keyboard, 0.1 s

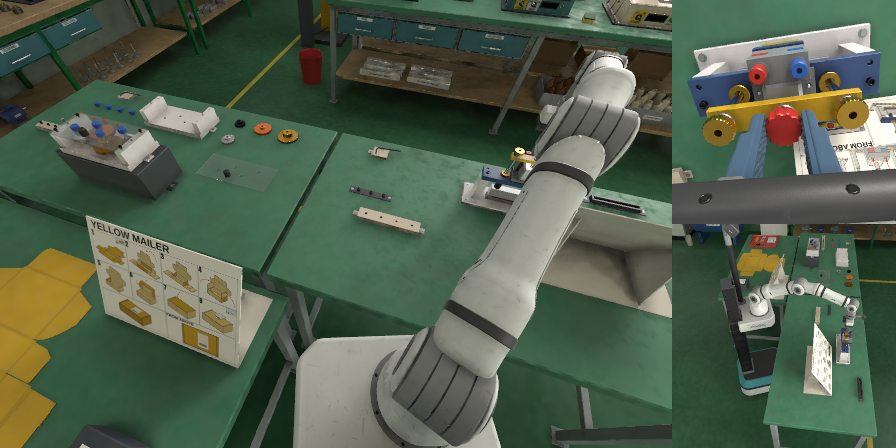R 577 541 652, 0 100 0, 92 0 -39, 27. Base. Head -2 53. Camera 764, 0 80 60, 100 0 0

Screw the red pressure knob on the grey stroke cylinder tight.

> q10 z15
